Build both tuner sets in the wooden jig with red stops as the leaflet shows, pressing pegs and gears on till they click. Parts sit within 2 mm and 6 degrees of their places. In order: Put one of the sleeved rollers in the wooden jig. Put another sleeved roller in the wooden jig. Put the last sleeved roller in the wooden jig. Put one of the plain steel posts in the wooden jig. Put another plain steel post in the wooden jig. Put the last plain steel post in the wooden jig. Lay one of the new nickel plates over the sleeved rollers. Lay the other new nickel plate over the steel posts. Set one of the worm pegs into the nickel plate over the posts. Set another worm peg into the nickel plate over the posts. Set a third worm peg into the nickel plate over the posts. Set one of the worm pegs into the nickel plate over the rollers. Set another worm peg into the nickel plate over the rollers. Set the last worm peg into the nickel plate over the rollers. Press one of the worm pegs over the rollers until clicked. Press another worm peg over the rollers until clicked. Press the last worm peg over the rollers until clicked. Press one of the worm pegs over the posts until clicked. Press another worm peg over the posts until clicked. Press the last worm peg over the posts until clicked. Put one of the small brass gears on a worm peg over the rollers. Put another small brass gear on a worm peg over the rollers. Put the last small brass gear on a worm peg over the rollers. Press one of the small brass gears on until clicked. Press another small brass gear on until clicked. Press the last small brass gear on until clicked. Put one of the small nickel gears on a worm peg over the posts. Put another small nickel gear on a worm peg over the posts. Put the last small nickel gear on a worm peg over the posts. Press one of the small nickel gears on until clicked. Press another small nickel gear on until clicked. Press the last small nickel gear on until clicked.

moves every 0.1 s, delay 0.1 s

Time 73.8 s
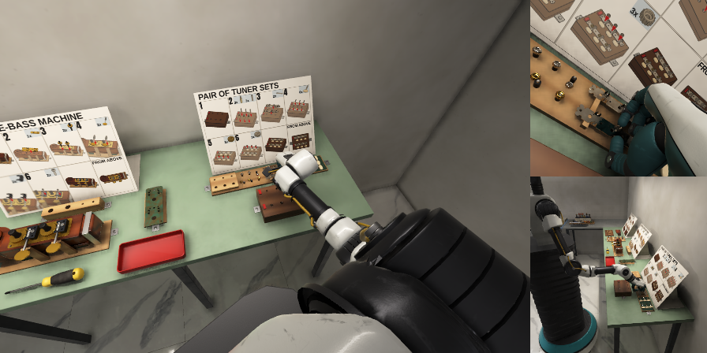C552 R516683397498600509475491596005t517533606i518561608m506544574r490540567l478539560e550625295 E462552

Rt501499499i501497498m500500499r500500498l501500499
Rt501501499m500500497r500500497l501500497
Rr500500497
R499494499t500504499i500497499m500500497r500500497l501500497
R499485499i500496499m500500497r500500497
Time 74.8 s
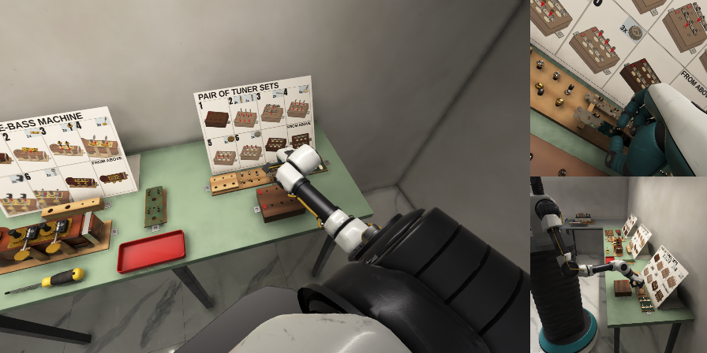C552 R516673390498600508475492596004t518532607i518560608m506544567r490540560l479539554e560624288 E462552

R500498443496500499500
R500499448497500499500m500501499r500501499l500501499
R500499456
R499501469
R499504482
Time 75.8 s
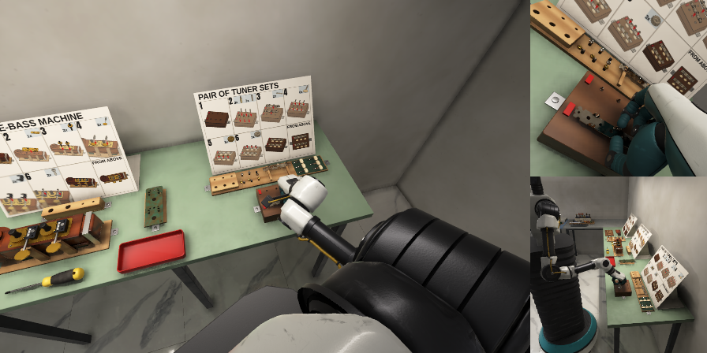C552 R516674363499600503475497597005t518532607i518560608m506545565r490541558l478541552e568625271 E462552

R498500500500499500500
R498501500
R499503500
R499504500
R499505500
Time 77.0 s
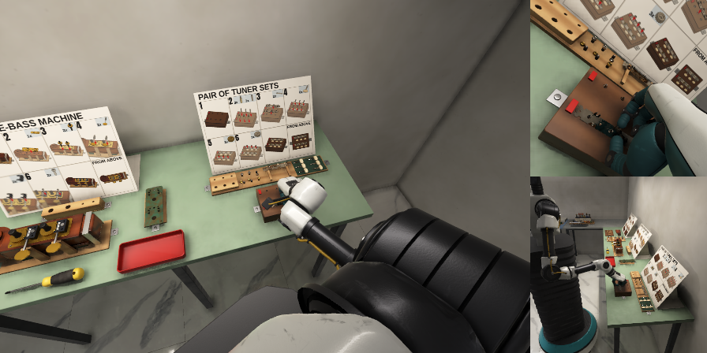C552 R516677363499600503474497597005t518532607i518560608m506545565r490541558l478541552e566625270 E462552

Rt500495502i500505500
Rt499495500i499505500
Rt499498500i499504500m500499503r500500502l500500502
Rt500500499m500499505r500500504l500500503
Rm500500506r500499503l500500503
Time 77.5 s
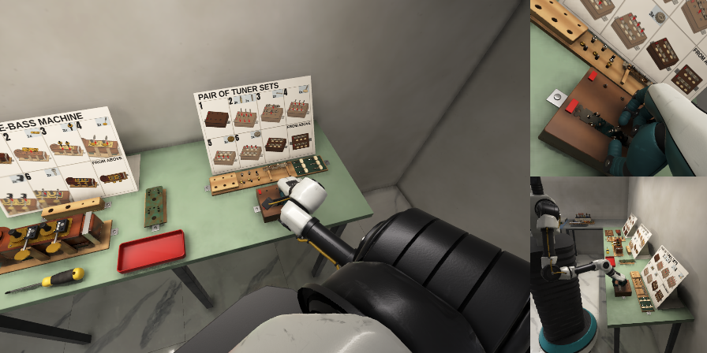C552 R516677363499600503474497597012t517528607i517565608m506544566r490541559l478541553e567625270 E462552

R499495500m500500506l501498505
R499488501r500500502l501498503
R498486510r500500502l501499503
R497491524501500500500m500500501
R496496540r500500502l500500501
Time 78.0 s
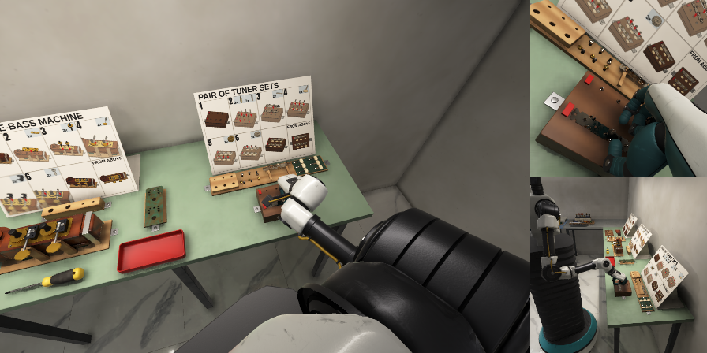C552 R516674366499600504474496597012t518528607i517566608m506544573r490541563l479539559e567625275 E462552

R496499552502500500500
R495499559502501501500r500500502
R495499560503501501500
R495499557
R495501553503500500500
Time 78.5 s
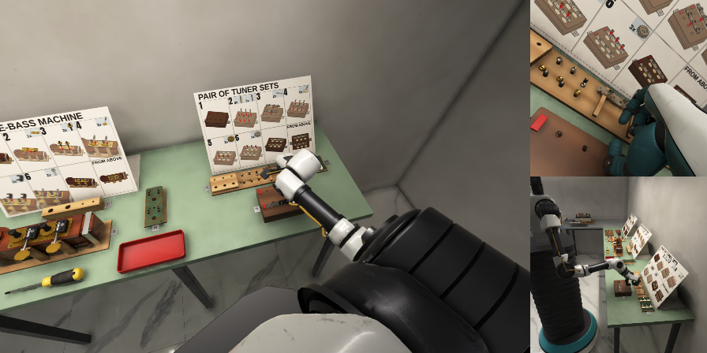C552 R515674394498600506475493597012t518528607i517566608m506544574r491541566l479539559e554624294 E462552

R496508541
R497518527
R499523512
R499520503
R500513499
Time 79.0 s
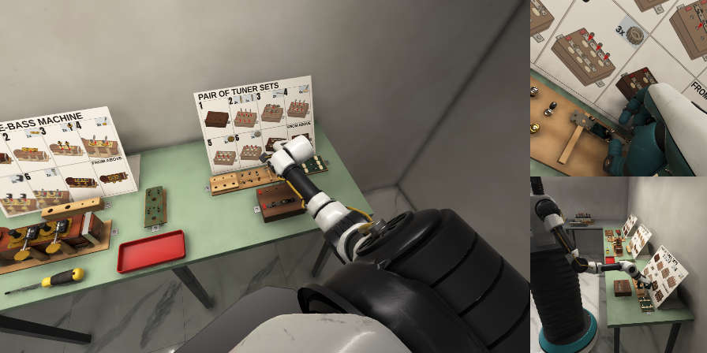C552 R514682407498600508475492596012t518528607i517566608m506544574r491541566l479539559e543622303 E462552

hold
hold
hold
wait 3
R500498498
hold
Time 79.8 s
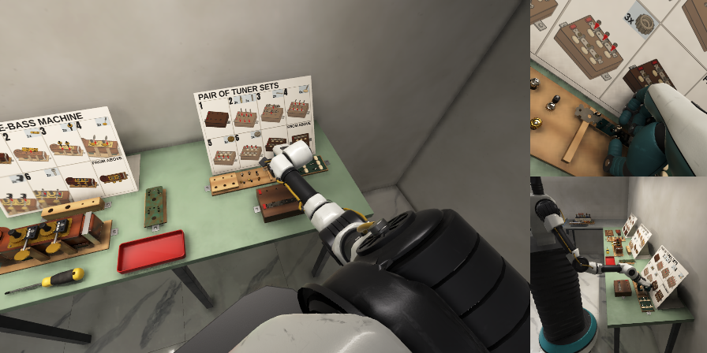C552 R514684407498600508475492596012t518528607i517566608m506544574r491541566l479539559e542622303 E462552

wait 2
Rt500505500i501494500
hold
Ri501494500
Ri501494500
Rt500498499i500498498
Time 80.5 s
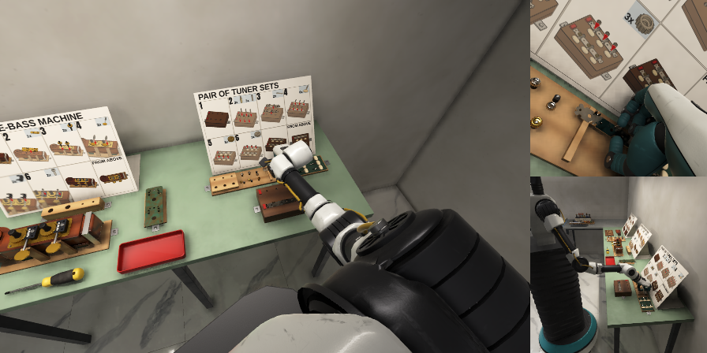C552 R514684407498600508475492596005t518532607i518561609m506544574r491541566l479539559e542622303 E462552

Rt500501498i500496497m500500497r500500498l500500498
R499498499i500498498r500500497
R499490498t501505498i501497499m500500497l501500497
R499481497m500500497r499500497
R500474492i501496499m500500497r499500497l501501498
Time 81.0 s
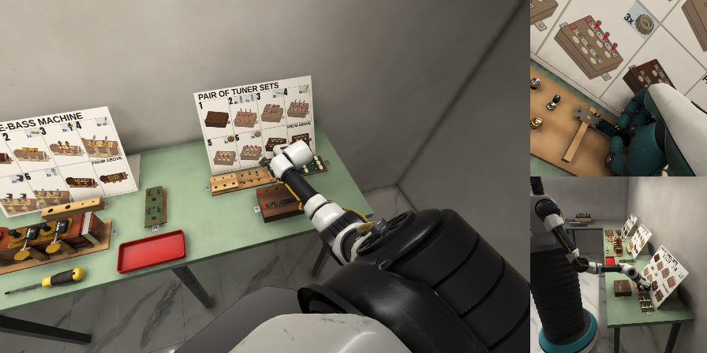C552 R514682406498600508475492596004t518532606i518559608m506544570r491541563l479539557e544622303 E462552

R499473483t500503499m500500497l500500498
R499480469499500500500i500495498m500500497r500501497l500500498
R498489457497500500500
R498496450496500499500m500501498r500501498l500501498
R498498450496500499500
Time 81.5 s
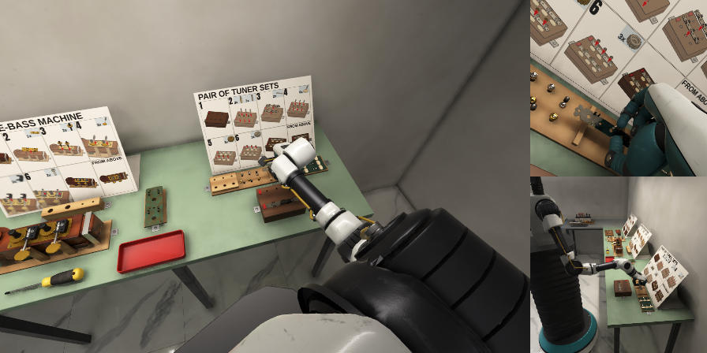C552 R513673394498600506475493597004t518532607i518559608m507544566r490541559l479540554e554625292 E462552

R498499457
R498499467
R498502480
R498504490
R499504497
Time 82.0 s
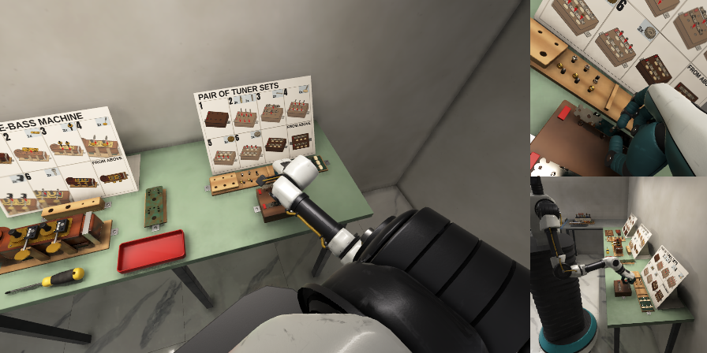C552 R513674378499600504475496597005t518532607i518559608m507545565r490541558l478540553e559626282 E462552

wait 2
R499498499
hold
R499499499500499500500
R499502500500498500500
R500503500
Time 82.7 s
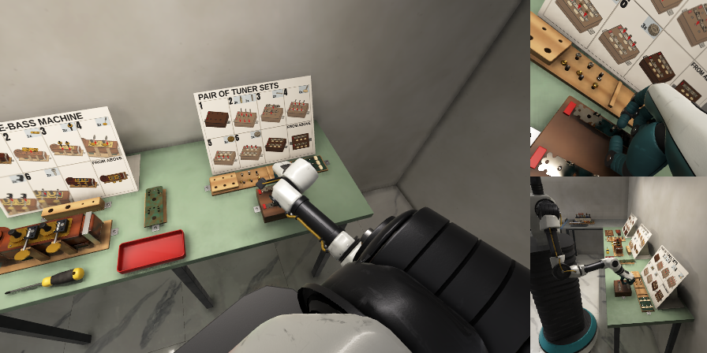C552 R513675377499600504474496597005t518532607i518559608m507545565r490541558l478540553e559626282 E462552

R499503500
R499503499
R499504499
hold
hold
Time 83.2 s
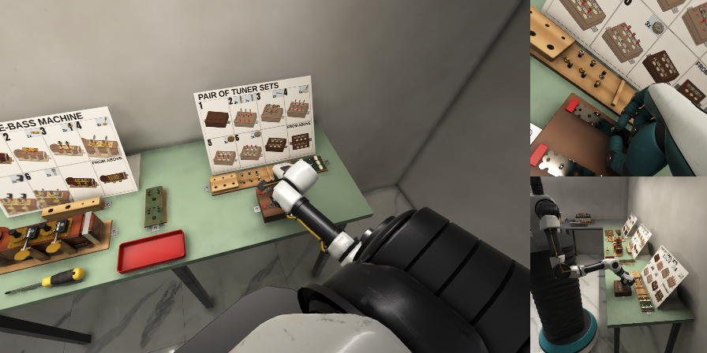C552 R513677377499600504474496596005t518532607i518559608m507545565r490541558l478540553e558627282 E462552

R499499500
hold
hold
hold
hold
hold
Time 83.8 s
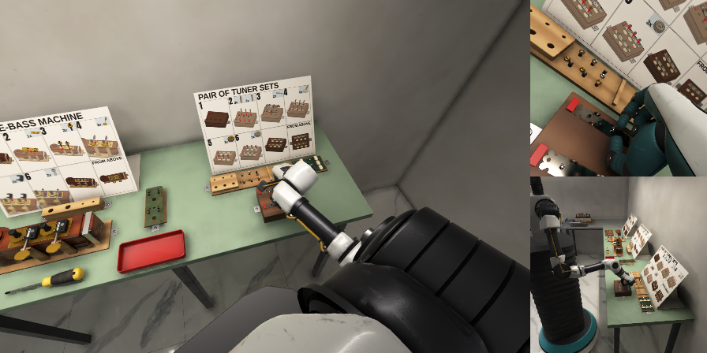C552 R512677377499600504474496596005t518532607i518559608m507545565r490541558l478540553e558627282 E462552

R499499500
hold
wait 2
Rt499501499i500498499
Rt501500500i500499500
Rt500498500i500502500
